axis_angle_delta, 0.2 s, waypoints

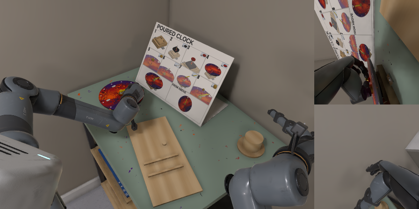R 636 -27 353, 67 73 -16, 70 -68 -21, 96, tips 17 -13 122, 29 106 123, 6 107 125, -18 107 121. L 560 597 61, 2 86 -50, -98 -7 -16, 0, tips 17 -33 108, 25 -56 109, 6 -44 65, -13 -41 59. Camera 129 -144 783, 46 57 -68, 77 -63 -1

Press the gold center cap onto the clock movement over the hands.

right position: 0.0 0.0 0.0; thumb: 0.0 0.0 0.0
left position: 0.0 0.0 -0.1; rotation: 0.93 -0.35 -0.07 0.5; thumb: 0.1 -0.4 -0.1; index: 0.0 0.3 -0.2; middle: 0.0 0.0 0.0; ring: 0.0 0.0 0.0
